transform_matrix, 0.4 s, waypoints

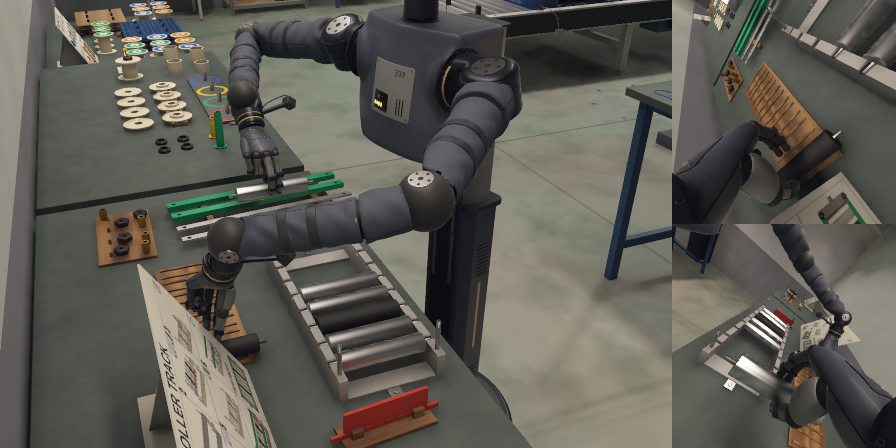R 344 -141 163, 6 24 -97, 25 94 25, 32, tips 14 23 125, 24 69 125, 7 69 125, -10 43 56, -22 42 51. L 631 139 72, 30 15 -94, 26 94 23, 42, tips 15 -19 125, 24 -75 125, 6 -76 125, -10 -40 66, -22 -39 59. Base. Camera 1006 1072 830, -50 -72 -49, -82 57 -2
right matrix: -0.966 0.253 0.060 0.344 0.260 0.936 0.238 -0.141 0.004 0.246 -0.969 0.163; gripper: 0.032; thumb: 0.014 0.023 0.125; index: 0.024 0.069 0.125; middle: 0.007 0.069 0.125; ring: -0.010 0.043 0.056; little: -0.022 0.042 0.051
left matrix: -0.918 0.257 0.302 0.631 0.310 0.939 0.145 0.139 -0.246 0.227 -0.942 0.072; gripper: 0.042; thumb: 0.015 -0.019 0.125; index: 0.024 -0.075 0.125; middle: 0.006 -0.076 0.125; ring: -0.010 -0.040 0.066; little: -0.022 -0.039 0.059
base: 0.000 0.000 0.000

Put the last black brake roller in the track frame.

right matrix: -0.966 0.252 0.060 0.343 0.259 0.936 0.238 -0.140 0.003 0.245 -0.969 0.164; gripper: 0.017; thumb: 0.016 0.035 0.122; index: 0.023 0.064 0.124; middle: 0.006 0.064 0.124; ring: -0.011 0.043 0.055; little: -0.021 0.041 0.051
left matrix: -0.912 0.273 0.306 0.632 0.324 0.937 0.132 0.139 -0.251 0.219 -0.943 0.047; thumb: 0.015 -0.018 0.125; index: 0.024 -0.076 0.125; little: -0.021 -0.039 0.059
